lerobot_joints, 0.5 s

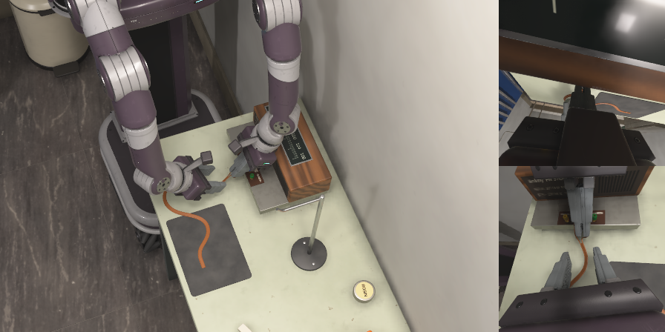R joints -1 74 23 70 69 46 20, 442 -32 45, -11 67 -73, 99 14 -1, 40. L joints -8 64 30 71 64 31 34, 444 29 45, -7 -46 -89, 100 -7 -4, 3. Torso joints 850. Camera 1291 -375 1782, -43 22 -88, 41 91 3
{"right_j1.pos": -1.0, "right_j2.pos": 73.7, "right_j3.pos": 23.0, "right_j4.pos": 69.6, "right_j5.pos": 68.8, "right_j6.pos": 46.4, "right_j7.pos": 19.6, "right_grip.pos": 43, "left_j1.pos": -8.4, "left_j2.pos": 63.7, "left_j3.pos": 30.4, "left_j4.pos": 71.2, "left_j5.pos": 64.1, "left_j6.pos": 30.8, "left_j7.pos": 34.4, "left_grip.pos": 3, "t1.pos": 850.3}

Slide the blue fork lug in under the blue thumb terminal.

{"right_j1.pos": -1.0, "right_j2.pos": 73.7, "right_j3.pos": 23.0, "right_j4.pos": 69.6, "right_j5.pos": 68.8, "right_j6.pos": 46.3, "right_j7.pos": 19.7, "right_grip.pos": 43, "left_j1.pos": -7.7, "left_j2.pos": 63.6, "left_j3.pos": 30.5, "left_j4.pos": 71.3, "left_j5.pos": 63.8, "left_j6.pos": 30.9, "left_j7.pos": 34.0, "left_grip.pos": 0, "t1.pos": 850.3}
